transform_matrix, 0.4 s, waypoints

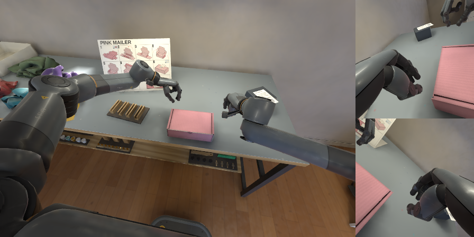R 598 -134 137, 24 3 -97, 96 16 24, 19, tips 18 31 122, 25 68 124, 6 66 124, -13 40 65. L 673 123 101, -18 -31 -93, -62 77 -14, 11, tips 17 -33 124, 25 -61 125, 6 -61 125, -13 -40 66. Base. Head 10 50. Camera 126 13 608, 63 11 -77, 17 -98 0
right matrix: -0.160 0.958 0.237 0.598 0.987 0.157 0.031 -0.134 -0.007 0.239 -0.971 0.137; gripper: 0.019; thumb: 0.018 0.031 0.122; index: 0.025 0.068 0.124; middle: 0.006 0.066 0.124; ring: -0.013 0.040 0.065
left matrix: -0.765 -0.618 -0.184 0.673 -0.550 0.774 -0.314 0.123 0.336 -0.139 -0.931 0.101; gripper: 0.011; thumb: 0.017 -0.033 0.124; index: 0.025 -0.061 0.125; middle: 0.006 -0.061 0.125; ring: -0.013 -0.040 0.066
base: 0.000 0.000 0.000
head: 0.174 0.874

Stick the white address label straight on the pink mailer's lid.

right matrix: -0.284 0.862 0.420 0.637 0.958 0.270 0.093 -0.238 -0.033 0.429 -0.903 0.127; gripper: 0.030; thumb: 0.016 0.023 0.124; index: 0.026 0.071 0.125; middle: 0.006 0.070 0.125; ring: -0.013 0.041 0.067
left matrix: -0.961 -0.276 -0.035 0.633 -0.274 0.961 -0.045 0.132 0.046 -0.034 -0.998 0.129; index: 0.025 -0.060 0.125; middle: 0.006 -0.061 0.124; ring: -0.013 -0.041 0.066
